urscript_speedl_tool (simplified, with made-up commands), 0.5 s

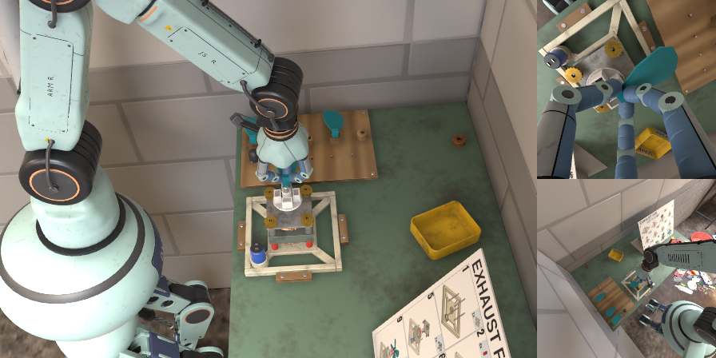R -59 877 743, -2 99 16, 87 -6 49, 5, tips 0 -15 146, 2 4 144, -11 6 145. Base. Camera 1035, -8 77 64, 99 10 0

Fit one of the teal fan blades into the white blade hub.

speedl(in_tool([-0.003, 0.000, 0.020, 0.01, -0.01, 0.00]), a=5)
rq_move(248)
set_thumb([0.000, 0.000, 0.000])
set_index([0.000, 0.000, 0.002])
set_middle([0.000, 0.000, 0.000])
set_base([0.000, 0.000, 0.000])
